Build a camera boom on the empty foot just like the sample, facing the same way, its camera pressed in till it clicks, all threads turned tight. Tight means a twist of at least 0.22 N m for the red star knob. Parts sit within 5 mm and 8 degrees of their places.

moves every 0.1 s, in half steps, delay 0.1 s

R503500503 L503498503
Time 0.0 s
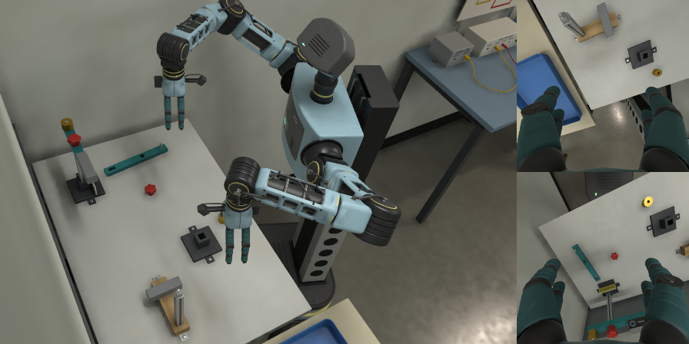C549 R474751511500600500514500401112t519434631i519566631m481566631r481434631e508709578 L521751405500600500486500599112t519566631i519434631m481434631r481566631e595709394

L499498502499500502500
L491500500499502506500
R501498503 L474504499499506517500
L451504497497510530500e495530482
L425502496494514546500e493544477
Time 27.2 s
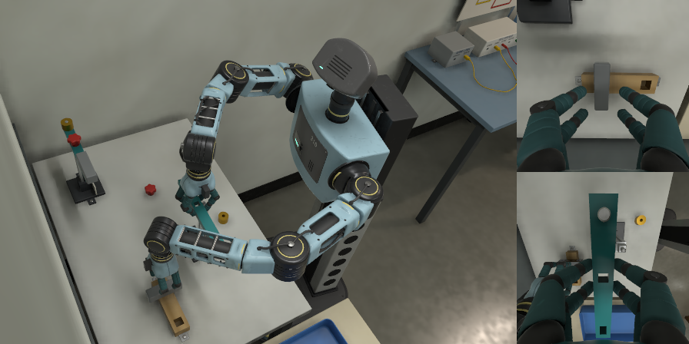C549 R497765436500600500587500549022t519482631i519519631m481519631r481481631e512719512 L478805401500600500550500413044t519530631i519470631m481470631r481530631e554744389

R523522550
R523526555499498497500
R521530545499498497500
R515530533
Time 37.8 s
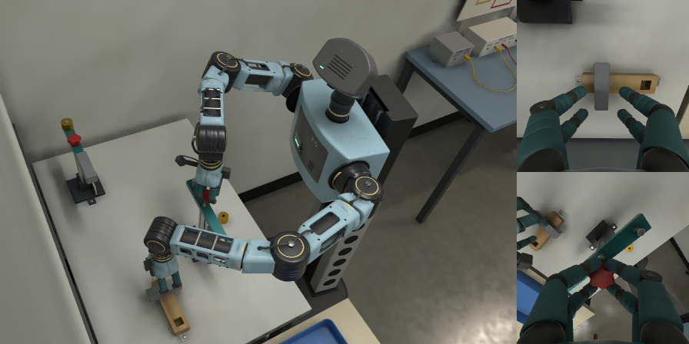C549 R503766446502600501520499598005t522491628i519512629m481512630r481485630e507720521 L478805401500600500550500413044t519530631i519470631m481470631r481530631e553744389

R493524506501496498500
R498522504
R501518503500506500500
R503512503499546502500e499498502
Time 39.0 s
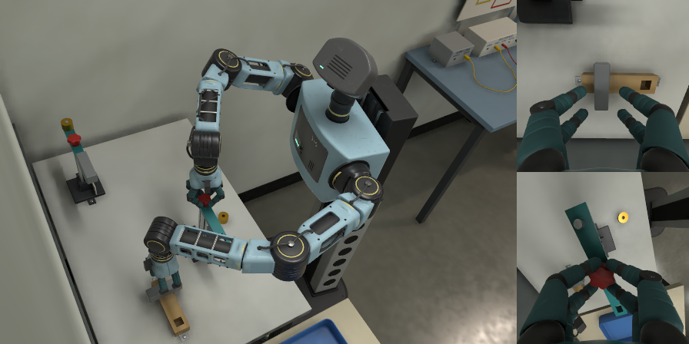C549 R502771446503600501600497496005t522491628i519512630m481513630r481485630e508717522 L478805401500600500550500413044t519530631i519470631m481470631r481530631e553744389

R502502505506648501500
R503502503506648501500e514480493
R503502503506648501500r500526487
R503502503507648499500e517478492
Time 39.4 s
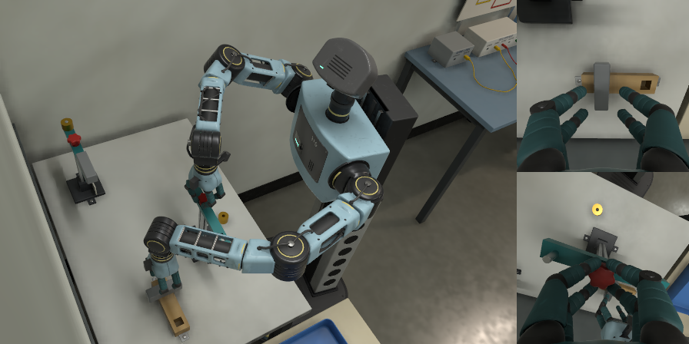C549 R501771446502600500564499423005t522491628i519512630m481512630r481485630e510713522 L478805401500600500550500413044t519530631i519470631m481470631r481530631e553744389

R503502503505650498500
R503502503505650498500e517478492
R505502504505648498500
R505502504505648498500e519478491
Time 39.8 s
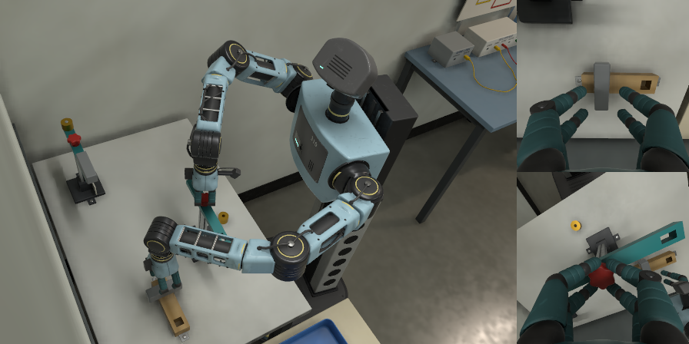C549 R501771446502600501485501401005t522490628i519512630m481512629r481485630e512709521 L478805401500600500550500413044t519530631i519470631m481470631r481530631e553744389

R505502504504648500500
R503502503503648499500e522476490
R504502502503648499500
R504502502503648499500e510492493
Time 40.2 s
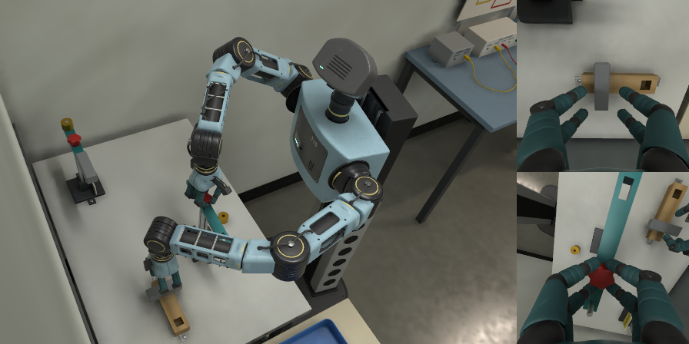C549 R501771446502600501417502445005t522490628i519512630m481512629r481485630e516704520 L478805401500600500550500413044t519530631i519470631m481470631r481530631e553744389

R503502503503648499500t497511495i500477487m500478488r500526487e499502497
R503502503503650499500
R503502503503650499500e496504500
R503502503504648500500e495506498
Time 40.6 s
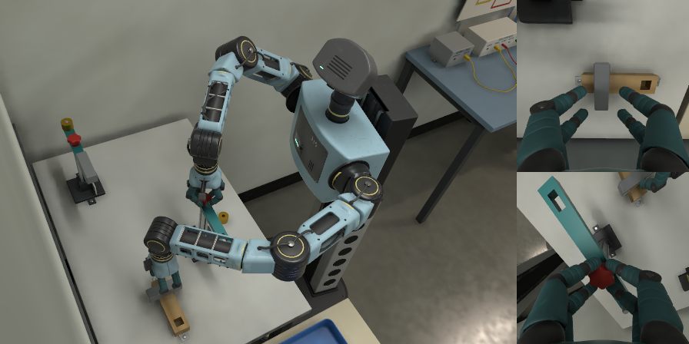C549 R501771446503600501403503525005t522490628i519511629m481512629r481484630e517704520 L478805401500600500550500413044t519530631i519470631m481470631r481530631e553744389

R502502501504648502500
R502502501504648502500
R504502502504640502500t497510495i500478488m500478489r500526487
R503502503503602499500
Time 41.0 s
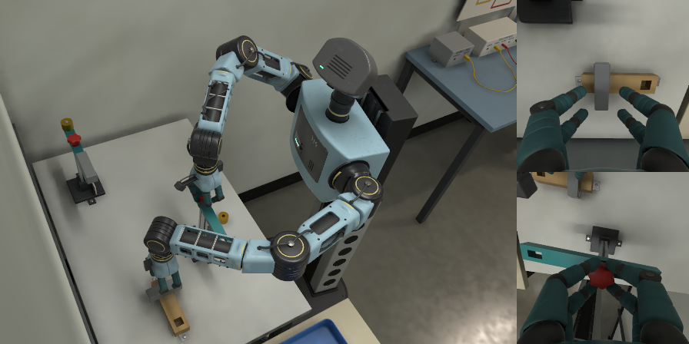C549 R501771446502600501453501588005t522490628i519511629m481512629r481484630e518702519 L478805401500600500550500413044t519530631i519470631m481470631r481530631e553744389

R503502503503558499500
hold
hold
Rt497511495i500477487m500477487r500527486
